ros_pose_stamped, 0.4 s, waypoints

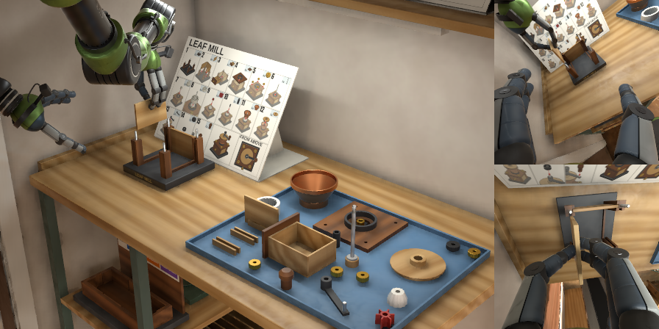R 563 167 176, -1 -13 -99, 1 -99 13, 0, tips 0 -8 145, 12 9 147, -12 9 147. L 307 135 211, 88 -10 -46, -37 -76 -54, 126, tips 0 75 145, 12 -74 147, -12 -74 147. Base. Camera -570 -1291 880, 64 63 -44, 69 -72 -3
right_pose: {position: {x: 0.5628, y: 0.1669, z: 0.1756}, orientation: {x: 0.998, y: 0.006, z: -0.004, w: 0.063}}
right_gripper: {position: 0.0000}
right_thumb: {thumb_x: 0.0000, thumb_y: -0.0079, thumb_z: 0.1446}
right_index: {index_x: 0.0115, index_y: 0.0086, index_z: 0.1465}
right_middle: {middle_x: -0.0115, middle_y: 0.0085, middle_z: 0.1465}
left_pose: {position: {x: 0.3070, y: 0.1353, z: 0.2109}, orientation: {x: -0.792, y: 0.319, z: -0.501, w: 0.139}}
left_gripper: {position: 0.1261}
left_thumb: {thumb_x: 0.0000, thumb_y: 0.0752, thumb_z: 0.1454}
left_index: {index_x: 0.0115, index_y: -0.0740, index_z: 0.1466}
left_middle: {middle_x: -0.0115, middle_y: -0.0740, middle_z: 0.1466}
base: {forward: 0.0000, left: 0.0000, turn_left: 0.000}

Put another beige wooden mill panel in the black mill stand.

right_pose: {position: {x: 0.5623, y: 0.1671, z: 0.1550}, orientation: {x: 0.998, y: 0.006, z: -0.004, w: 0.064}}
right_thumb: {thumb_x: 0.0000, thumb_y: 0.0174, thumb_z: 0.1296}
right_index: {index_x: 0.0115, index_y: -0.0162, index_z: 0.1327}
right_middle: {middle_x: -0.0115, middle_y: -0.0163, middle_z: 0.1327}
left_pose: {position: {x: 0.3071, y: 0.1353, z: 0.2108}, orientation: {x: -0.792, y: 0.319, z: -0.501, w: 0.139}}
left_index: {index_x: 0.0115, index_y: -0.0741, index_z: 0.1465}
left_middle: {middle_x: -0.0115, middle_y: -0.0741, middle_z: 0.1465}
base: {forward: 0.0000, left: -0.0001, turn_left: 0.000}
